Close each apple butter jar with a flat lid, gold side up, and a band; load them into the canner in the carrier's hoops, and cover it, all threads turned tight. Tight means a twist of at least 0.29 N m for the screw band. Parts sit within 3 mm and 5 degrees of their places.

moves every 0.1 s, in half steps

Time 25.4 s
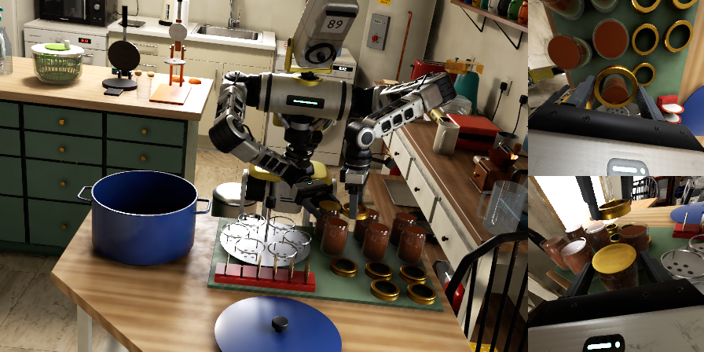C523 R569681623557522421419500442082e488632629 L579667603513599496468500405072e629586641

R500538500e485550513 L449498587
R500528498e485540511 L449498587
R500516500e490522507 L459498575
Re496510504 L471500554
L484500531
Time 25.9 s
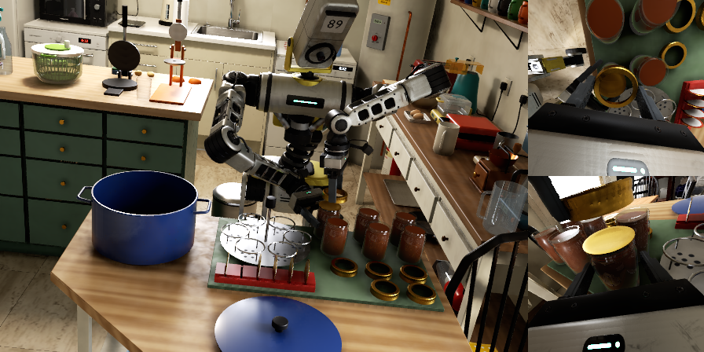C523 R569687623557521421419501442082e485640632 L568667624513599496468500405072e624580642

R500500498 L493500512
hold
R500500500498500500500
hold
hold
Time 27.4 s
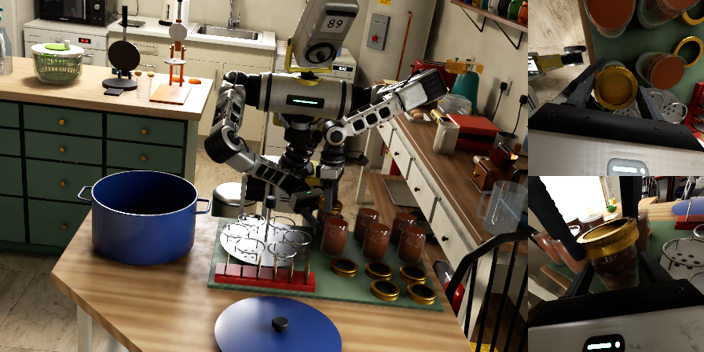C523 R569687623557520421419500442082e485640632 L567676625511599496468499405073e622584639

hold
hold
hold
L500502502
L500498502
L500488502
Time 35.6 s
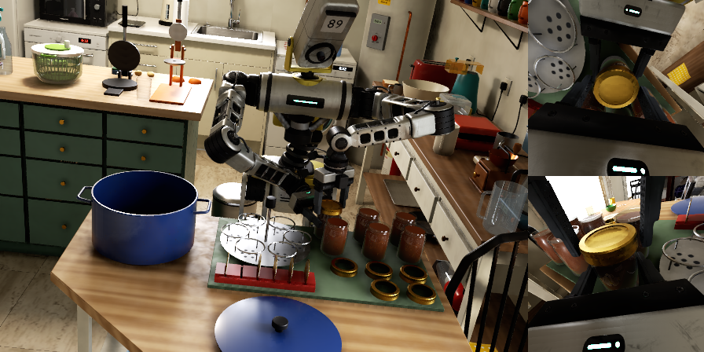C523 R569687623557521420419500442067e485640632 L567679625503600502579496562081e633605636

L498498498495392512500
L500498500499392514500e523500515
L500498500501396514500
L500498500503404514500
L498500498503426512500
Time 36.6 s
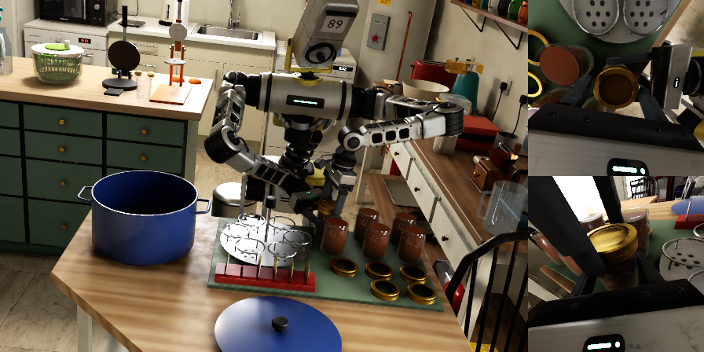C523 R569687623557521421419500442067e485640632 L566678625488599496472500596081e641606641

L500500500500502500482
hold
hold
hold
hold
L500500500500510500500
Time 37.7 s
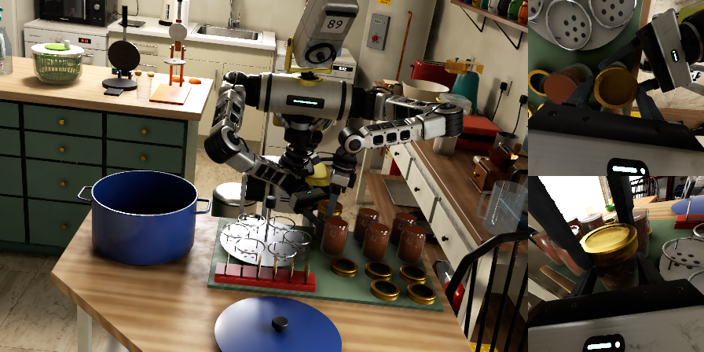C523 R569687622557521420419500442067e485640632 L566678625488599503525500597071e641607640

L500502500500614500500e489506491
L502502500500614500500
L502502500498614500500
L502502500498614500500e479502487
L500502498500612500500
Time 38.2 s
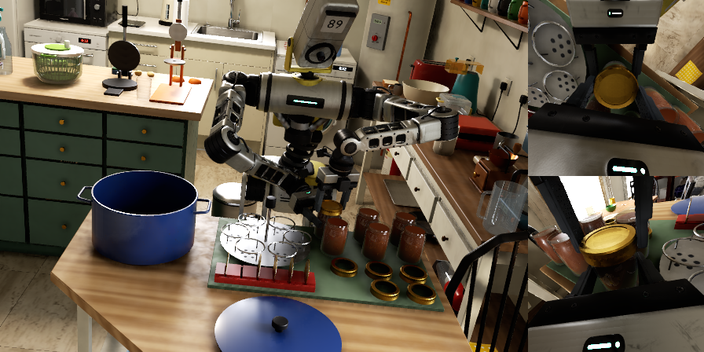C523 R569687623557521420419500442067e485640632 L566679626496599512596500527071e637609638

L500500498500610500500
L500500498498600500500
L500500498498588500500
R500500502 L500500498500572500500e490498495
L498500498500558500500
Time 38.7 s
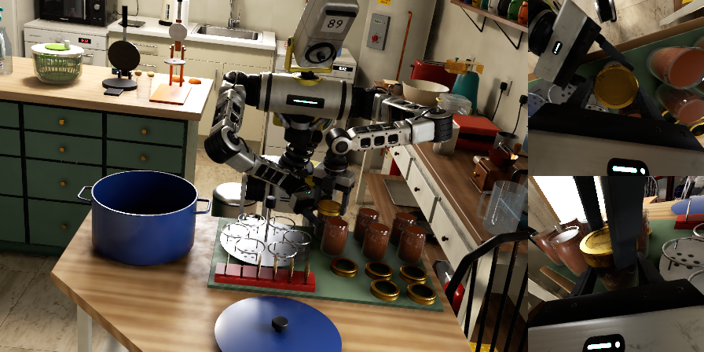C523 R569687622557521420418500442067e485640632 L567679625507599510584500446071e632610635

L500500500500542500500
L500500502500530500500
hold
hold
L500500500500508500500
hold
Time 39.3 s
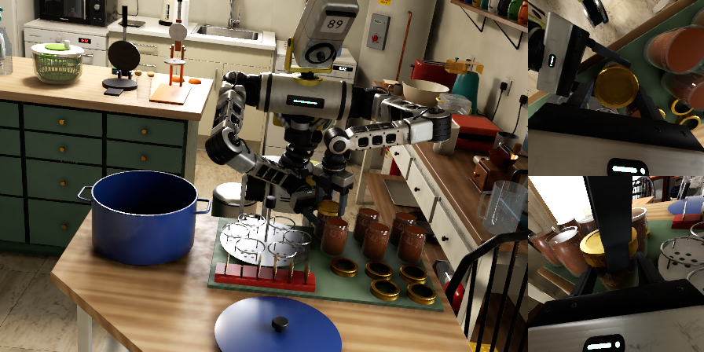C523 R568687622554521419417500444067e486641632 L567679625508599509573500431071e631610635

R502500502500492500519
hold
L500500500500502500500
R496498506 L500500500500496500500
R489496515e484514507 L500500500500490500500
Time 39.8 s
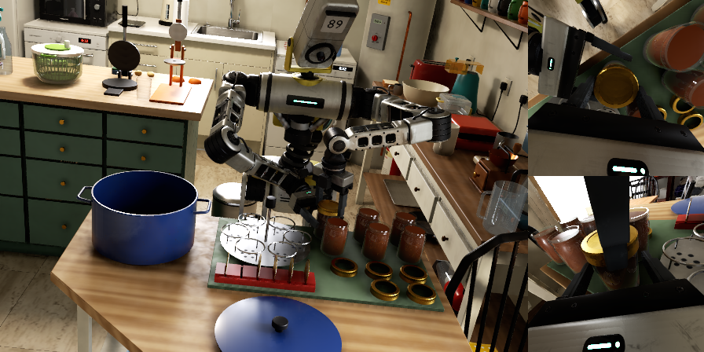C523 R568687623557521421419500442086e485640632 L567679625509599509571500430071e631610635

R476494532e465534516 L500500500500490500500
R463490548e447548525 L500500500500492500500
R456488559502498502500e440546530
R455488557506496506500e447528523
R466492534515492515500 L500500500500498500500
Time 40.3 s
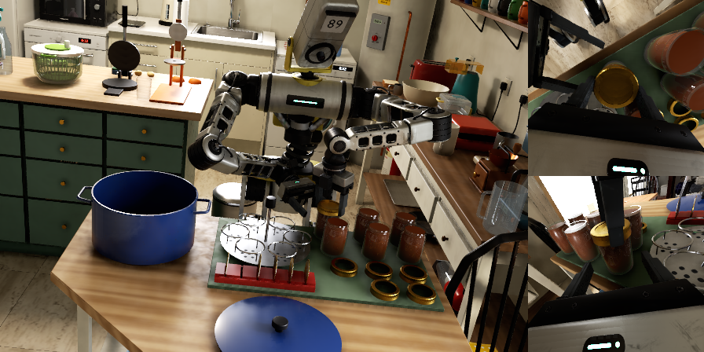C523 R559685635558524422420500440086e472650637 L567679625508599509575500434071e631610635

R479498509526486526500
R489504485534480534500
R492506470540478538500
R486492465542480535500
R472472464540484532500
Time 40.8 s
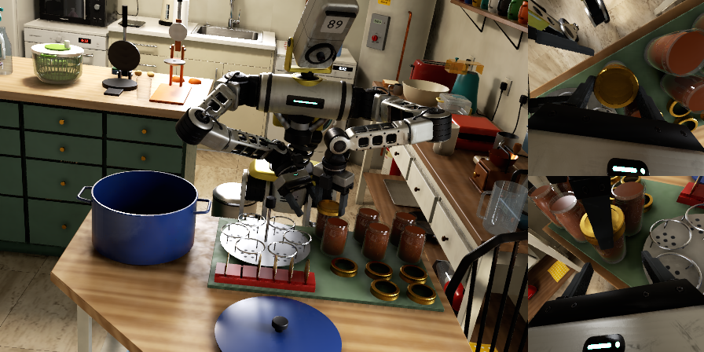C523 R555684632556562445431498427086e463625633 L567679625508599509575500434071e631610635

R450444463533494522500 L500498500
R431420462527504514500 L500492500
R420410463525514508500 L500478500
R412412463526524502500 L498462500
R404428464534540494500 L492450499500494500500e496470502
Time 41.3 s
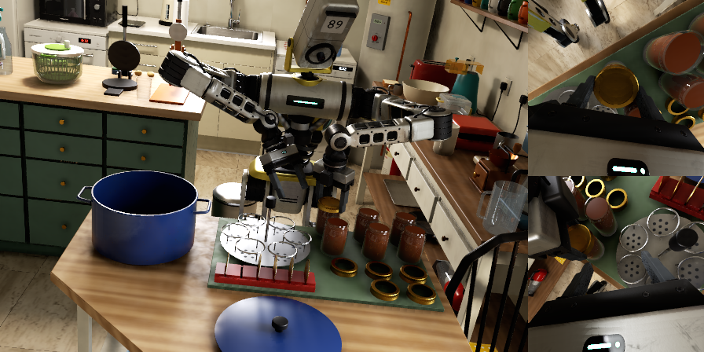C523 R537665622546580461427508432086e446591647 L567675625508599510575500434071e632608635

R398446464541558487500 L482442495500484500500e486466499
R392464465547574483500 L457452489498464500500e465472490
R388474467549584481500e432536566 L433470486498442500500e447482481
R384480469549588481500e442538560 L411486490498424500500e431488478
R382480469549590481500e457526553 L399494494500414500500e423490481
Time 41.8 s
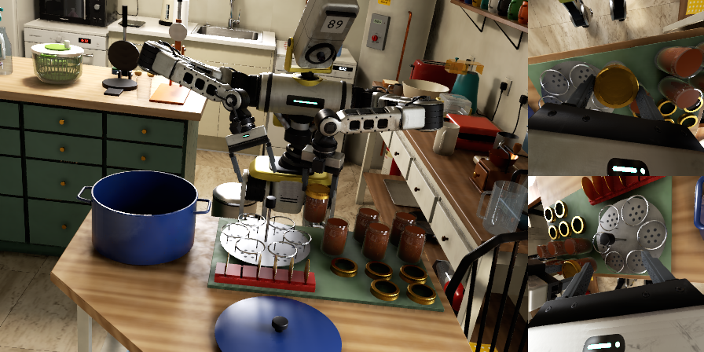C523 R509653613537587468408539499086e428593667 L553665623504599511595500469071e621602632

R384478469547592483500e469520544 L394498501500410502500e419492483
R386478469545594485500e476526534 L394498503500408502500e419492487
R384478469543596487500 L394498505500408502500e419492493
R384478471541596489500 L396498505500408500500e418490499
R390476473536592492500 L398498496500408500500e416486505
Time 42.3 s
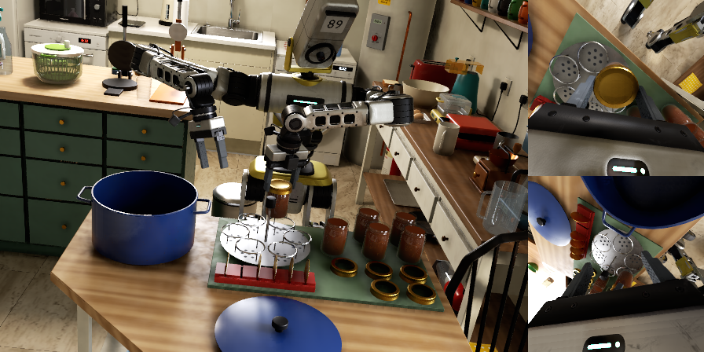C523 R479646604527593476451535579086e422597676 L525666624494599511586499550071e599600629

R398478476532584494500 L401498484498410500500
R423482481524566496500e500506496 L410498464498410502500
R449490487516544499500 L420498443498408502500
R474498494508522499500 L441498426500410500500
L461496422500418500500
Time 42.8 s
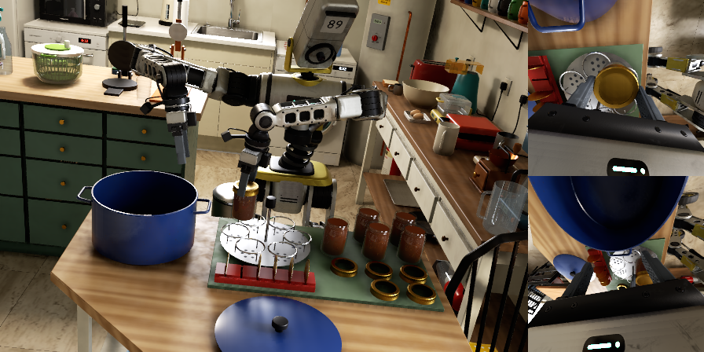C523 R462642600521596481499520598086e421598676 L503666613489599503521499598071e577600633

L482496435498438500500
R500500500500500502500 L493498454498460502500
L500498474498480500500
hold
L502498498500498500500
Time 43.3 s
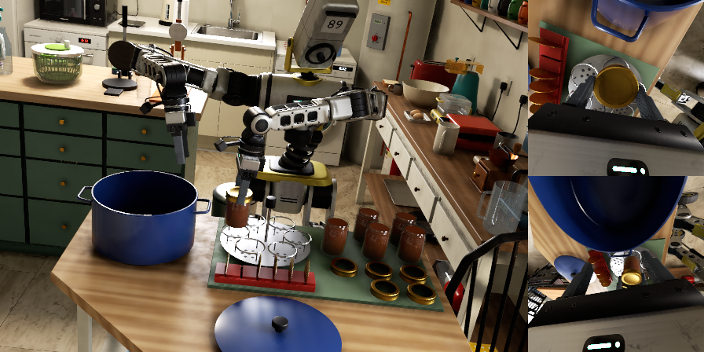C523 R461642600520596481499520598086e422598676 L500665602488599498488500599071e571602635

L502498500
hold
hold
L500500502
L500504502
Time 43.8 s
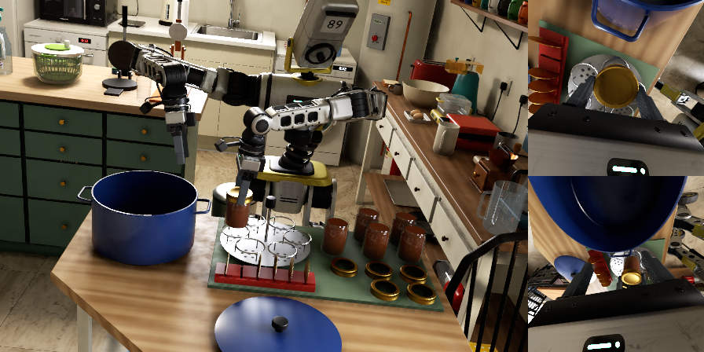C523 R461642600520596481499520598086e422598676 L500666603488599499487500599071e571602634

L500512502
L500520502
L500528502500502500500
L500534500
L500530500
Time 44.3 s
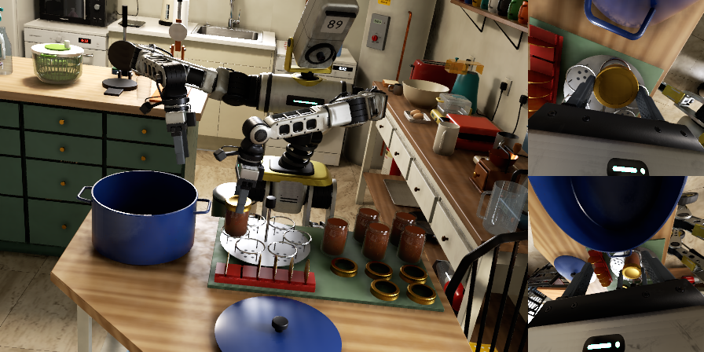C523 R461642600520596481499520598086e422598676 L500673603488599499488500599071e571606634

L500524500
L500514500
L500506500
hold
hold
hold
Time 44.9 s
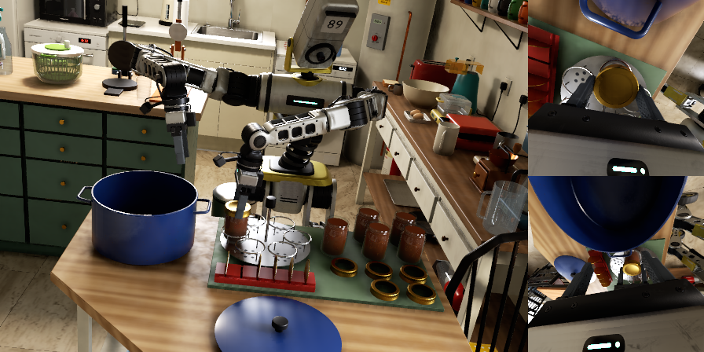C523 R461642600520596481499520598086e422598676 L500676603488599499488500599071e571608634

R500500500500500500496 L500500500500500500512
hold
hold
hold
L500490500
L500472500
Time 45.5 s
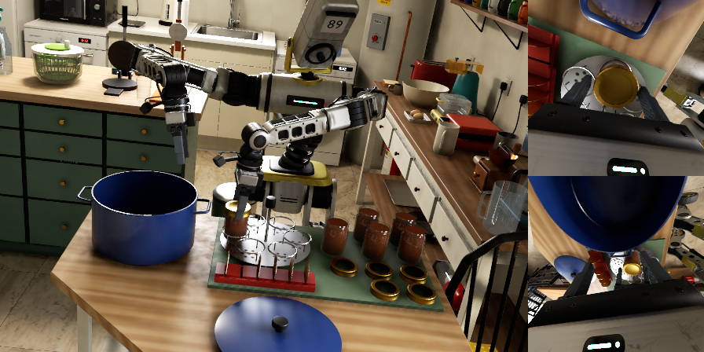C523 R461642600520596481499520598082e422598676 L500676603488599499488500599083e571608634

L504448500500498500500
L510422499500496500500
L530420496500490500500
L556440491502482498500
R510504495 L585468483504472498500
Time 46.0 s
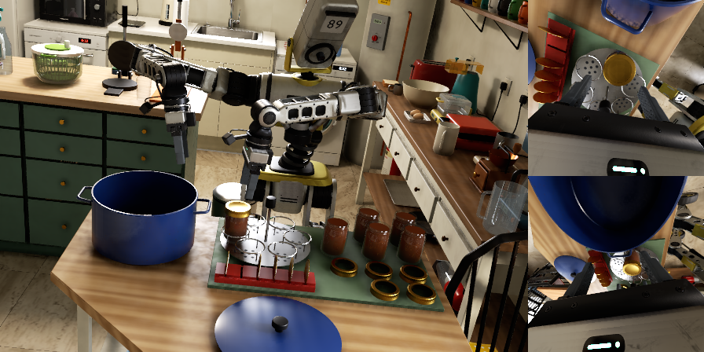C523 R461642600520596481499520598082e422598676 L506659602489599498481500598083e578598633

R525512484 L609492479506464498500e593470488
R546522469502500502500 L623506476506458498500e602474492
R567532452 L627510476506458498500
R584540441504502502500 L625512476506458496500
R594546436504502504500 L625512478506458496500
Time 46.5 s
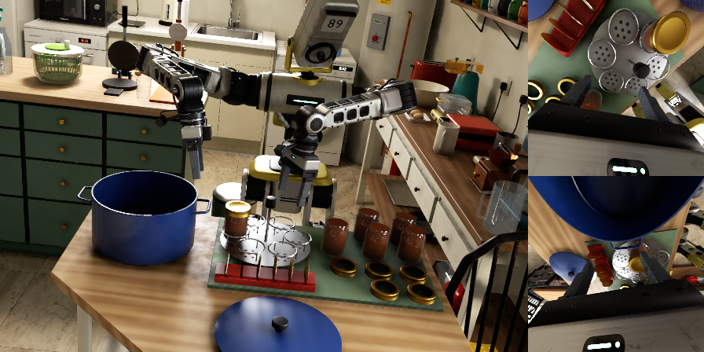C523 R475649591519597483499517598082e430594663 L537659596491600499447497585083e604592632

R598546434e579492411 L625510478504458496500
R598546434500500502500e585500417 L627510476504458496500
R598546434502500502500e593512420 L625510476504458496500
R598546432502502504500e601524423 L625508476504458496500
R596548432e606532431 L625508476504458496500
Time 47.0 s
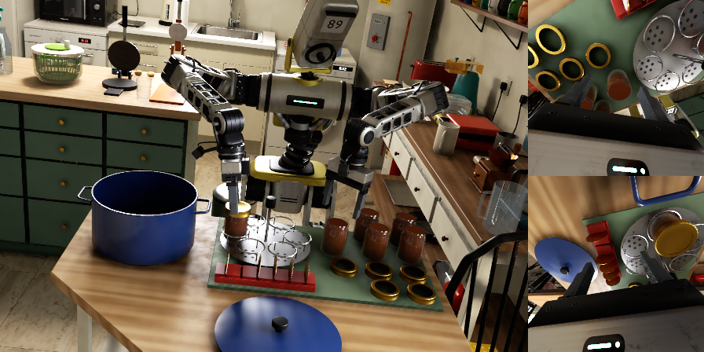C523 R501661573516598486499514599082e453596640 L571662589495600499418496558083e626592637

R590550434500500502500e609542441 L625510478502458496500
R574554441500500502500 L625510478502458496500
R551560451 L625510476502458496500
R528556462500500500500 L623512476502458496500
R508544473 L619514477502460496500
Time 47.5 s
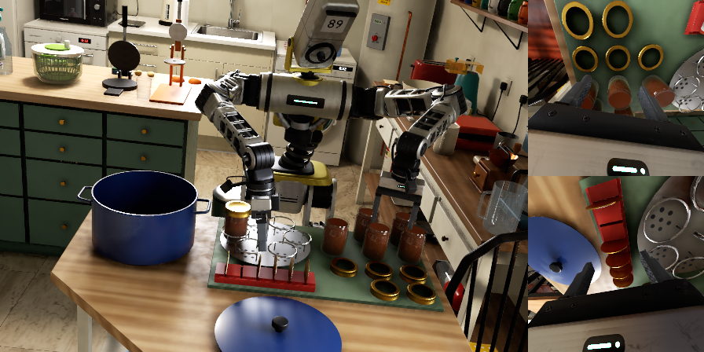C523 R518676559515598488499512599082e478609629 L604665583498600500402498522083e641594644

R501526486 L605524481502464496500
R498510494 L581542487500472496500
R498502498 L552562491500484498500
L524578495500492498500
L506576498
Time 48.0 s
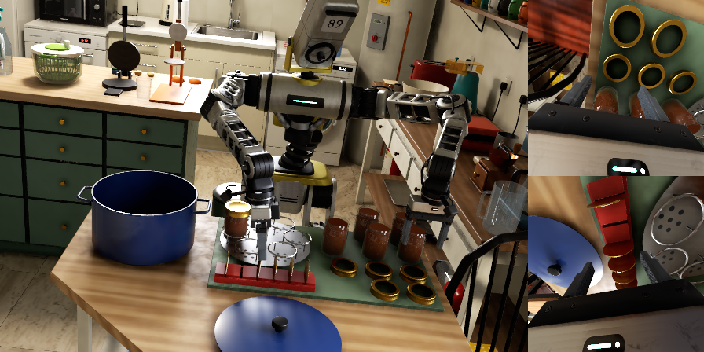C523 R518679557515598487499513599082e480613629 L623678580500600500400500500083e645602645

L500558500
L500532500
L498512500
L498502498
hold
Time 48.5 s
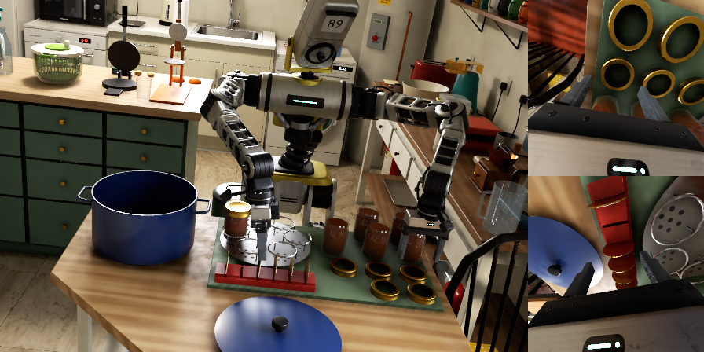C523 R518679557515598487499513599082e480612629 L623686580500600500400500500083e645606644

L500500500
R500504500 L500504500
R500512500 L500512500
R498526500 L498522498
R498538500 L498534498e500528496
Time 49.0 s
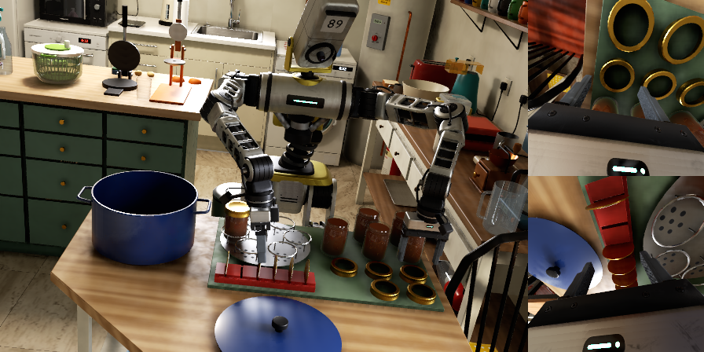C523 R518682557515598487499513599082e480614629 L622689580500600500400500500083e644607643

R498544500 L498540498e502536498
R500544500 L500542498
R500536500 L500534498
R500526500 L498526500
R500516500 L500514500
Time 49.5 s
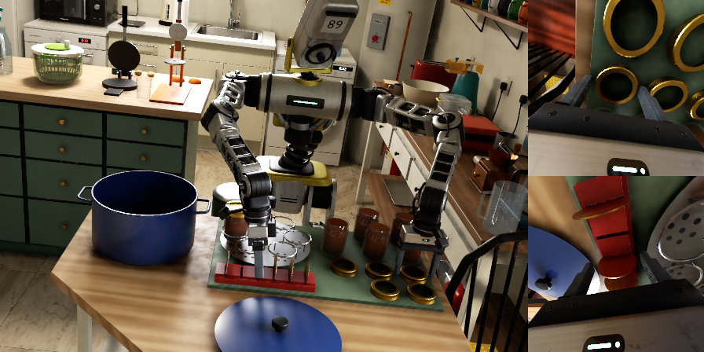C523 R518692557515598488499513599082e481620628 L622698579500600500400500500083e644614642

hold
hold
hold
R500498500500500500481 L500500500500500502481
hold
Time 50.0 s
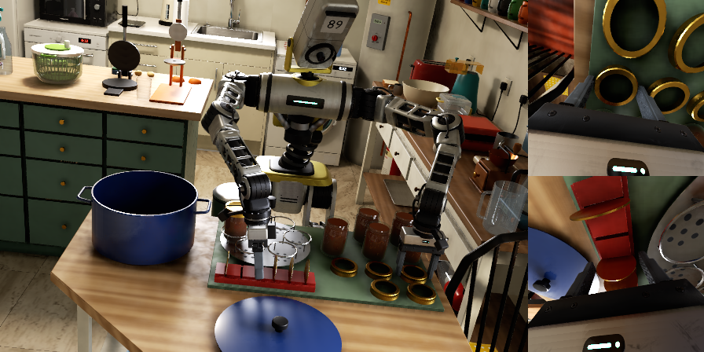C523 R518693557515598487499513599064e482621628 L622699579500600500400500500072e644615642

L500500500500500500500
hold
L498498500
R500496500 L500496500
R500484500e500480500 L500482500
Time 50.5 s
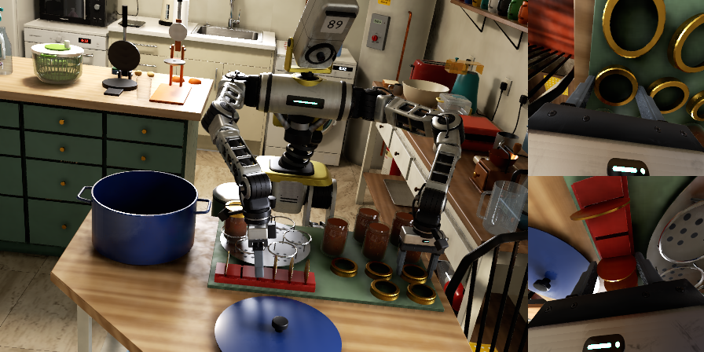C523 R518692557515598488499513599064e482621628 L622698579500600500400500500072e644614642

R500466500e496472500 L500462500
R502444502e488464503 L500436500
R500424506e482454503 L500414500
R501422508e484450505 L500414500
R500438506 L500434502
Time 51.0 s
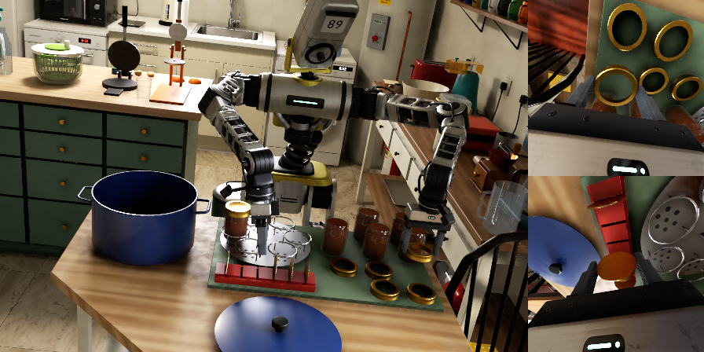C523 R518676559515598487499513599064e479610629 L622680579500600500400500500072e646606644

R500462504 L500460500
hold
R500498500 L500496500
L500500500
hold
R508500503496496500500 L500494500500498500500
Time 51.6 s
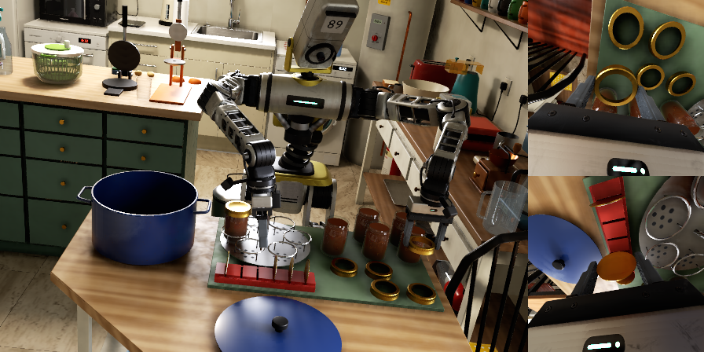C523 R518672559515598487499513599064e478607629 L622676579500600500400500500072e646604645

R521500513490486499500 L498480502500494500500
R542496527480470497500 L497468508500476500500
R565494542468452496500 L491464517500450500500
R583490553458440497500e463462516 L486470525500426500500
R592486562452434499500 L482482531502406500500
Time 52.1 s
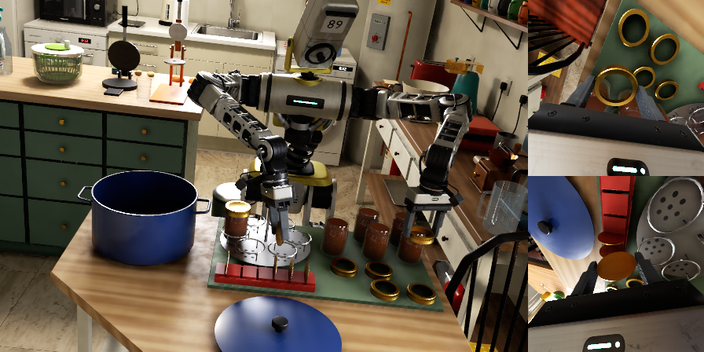C523 R531671567524593471469535588064e470601632 L620669582500600500406500467072e648600648

R596482566446434503500 L480492533502394500500
R597482570442436508500 L480496535502390500500
R593482570445440511500 L480496533500394500500
R584484569447446513500 L482496529500402500500
R580486565445450515500 L484496525500414500500
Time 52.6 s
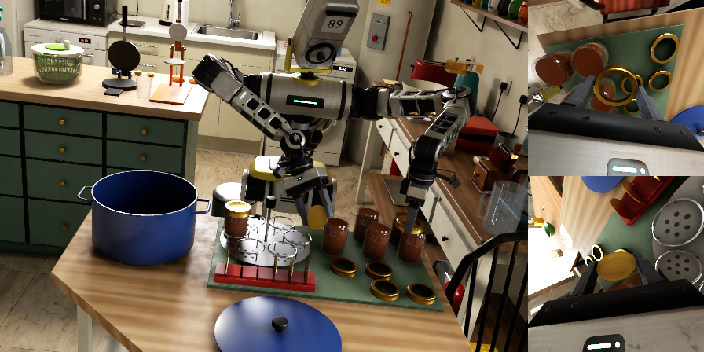C523 R556666585540574447428562532064e473591634 L615667591500600500472500404072e650596652

R580486567439452520500 L487496519500436500500
R585484573433456522500 L493498512500458500500
R585480577429460524500 L498500506502478500500
R583478581430462528500 L500500502
R577478583430468530500
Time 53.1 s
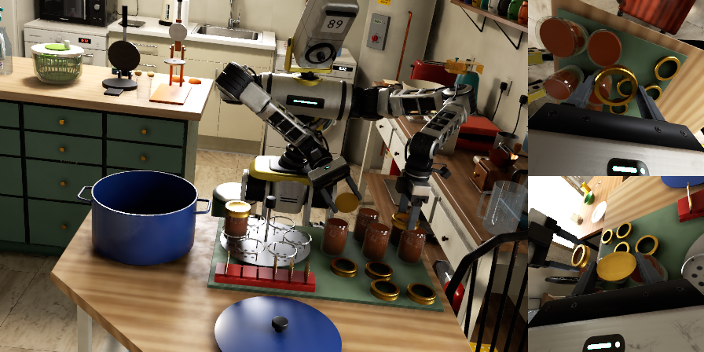C523 R578662605552546428416543467064e492594632 L613667594500600501507501400072e651595653

R573482582432472530500e615520513
R569494572440480528500e597550508
R562508556455488521500e576566505
R548526533473494512500e554568505
R533536516486496507500e528564500
